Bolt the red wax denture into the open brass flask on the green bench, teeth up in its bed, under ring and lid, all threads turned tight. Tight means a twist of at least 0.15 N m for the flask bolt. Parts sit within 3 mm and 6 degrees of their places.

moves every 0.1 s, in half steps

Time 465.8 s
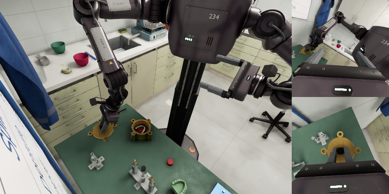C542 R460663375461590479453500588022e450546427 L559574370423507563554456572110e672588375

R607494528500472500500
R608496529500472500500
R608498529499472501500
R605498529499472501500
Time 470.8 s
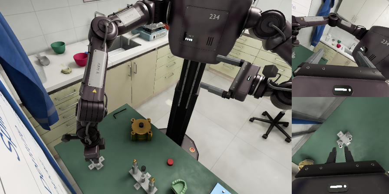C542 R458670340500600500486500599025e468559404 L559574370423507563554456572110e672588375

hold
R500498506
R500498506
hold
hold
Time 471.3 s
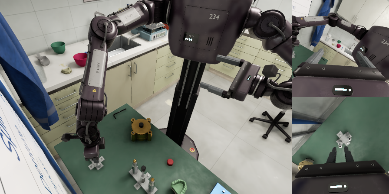C542 R458670341500600500486500599025e467559405 L559574370423507563554456572110e672588375

R499512504
R499526504
R499532504
R500526503
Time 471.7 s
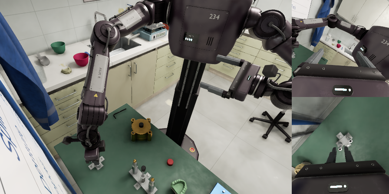C542 R458675341500600500486500599025e469562403 L559574370423507563554456572110e672588375

R501514504
hold
hold
R500498503500500500474
hold
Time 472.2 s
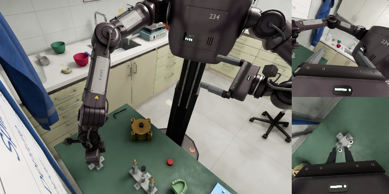C542 R458676341500600500486500599025e470564403 L559574370423507563554457572110e672588376

hold
hold
hold
hold
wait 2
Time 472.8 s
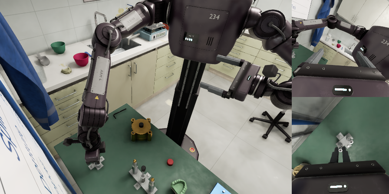C542 R458676341500600500486500599011e470564403 L559574370423507563554456572110e672588375

R501472504
R504448507
R522436518500492500500
R546438533500480500500
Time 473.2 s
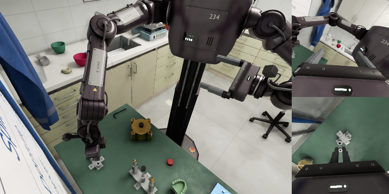C542 R460668342500600500484500599011e465556406 L559574370423507563555456572110e672588376

R566446547500470500500
R582460556500464500500e482448522
R589470558500462500500e493452513
R589476558501462499500e503458503 Le497496494
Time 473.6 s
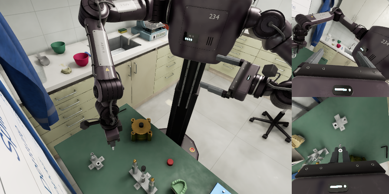C542 R477658353499600499459501591011e460544412 L559574370423507563554457572110e672588375

R590484556501462499500e508466494
R590490556501462499500e515470487
R590498559501462499500e526472478
R586498558500462500500e531476474
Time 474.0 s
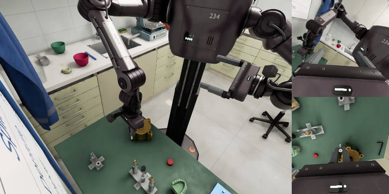C542 R496656365500600500434500575011e463536410 L559574370423507563554456572110e672587375

R586502558500462500500e533482471
R582508554500466500500e538490467
R562516543500474500500e538500467
R540518528500482500500e528506474
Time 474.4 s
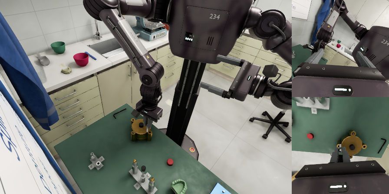C542 R513658376499600500417500556011e470533404 L560574370423507563555457572110e672587375

R519512515501490499500e518506484
R504504507
hold
hold
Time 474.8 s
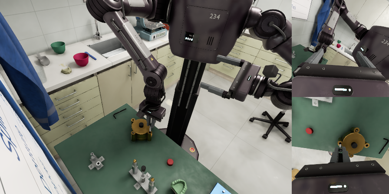C542 R516660378500600500415500553011e473534402 L559574370423507563554456572110e672587375

hold
hold
hold
hold
R497500500
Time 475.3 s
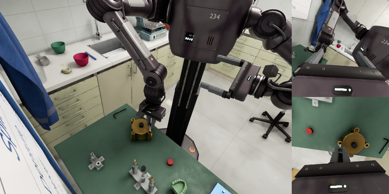C542 R516660378500600500415500553011e473534402 L560574370423507563555456572110e672587375

hold
hold
R500500503
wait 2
R499506501
R499516501e508508491
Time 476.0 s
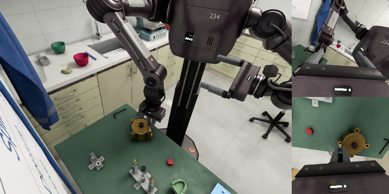C542 R516660378500600500415500553011e473535401 L560574370423507563554457572110e672587375

R497522503e515508487
R500526503e517512486
R500530503e512518487
R500532503e512520487
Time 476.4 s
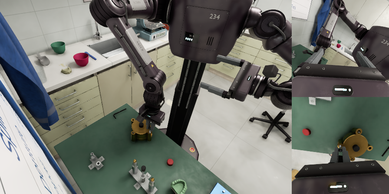C542 R516666377500600500415500553011e476537399 L560574370423507563554456572110e672587375

R500528503e511518488
R500518503e507514493
R500508503e504506496
hold
